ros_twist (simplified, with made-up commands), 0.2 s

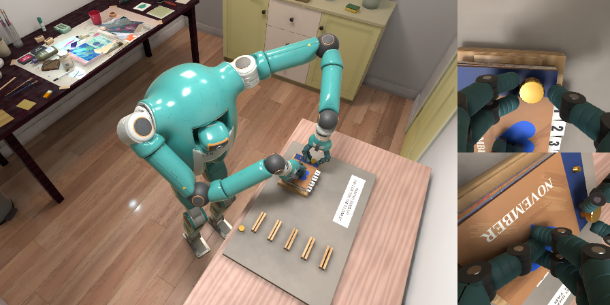R 385 238 70, 6 65 -76, 7 75 65, 0, tips 0 2 143, 12 6 147, -12 5 147. L 382 333 85, 0 1 -100, 94 34 1, 26, tips 0 22 146, 12 -21 147, -12 -21 147. Base. Camera 774 -450 1100, -49 40 -77, 63 78 0

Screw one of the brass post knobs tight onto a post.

right_twist: {linear: {x: 0.000, y: 0.000, z: 0.000}, angular: {x: 0.00, y: 0.00, z: 0.00}}
right_gripper: {position: 0.000}
right_thumb: {thumb_x: 0.000, thumb_y: 0.000, thumb_z: 0.000}
right_index: {index_x: 0.000, index_y: 0.000, index_z: 0.000}
right_middle: {middle_x: 0.000, middle_y: 0.000, middle_z: 0.000}
left_twist: {linear: {x: -0.003, y: 0.005, z: -0.001}, angular: {x: 0.00, y: 0.00, z: 2.21}}
left_gripper: {position: 0.026}
left_thumb: {thumb_x: 0.000, thumb_y: 0.000, thumb_z: 0.000}
left_index: {index_x: 0.000, index_y: 0.000, index_z: 0.000}
left_middle: {middle_x: 0.000, middle_y: 0.000, middle_z: 0.000}
cmd_vel: {linear: {x: 0.000, y: 0.000}, angular: {z: 0.00}}
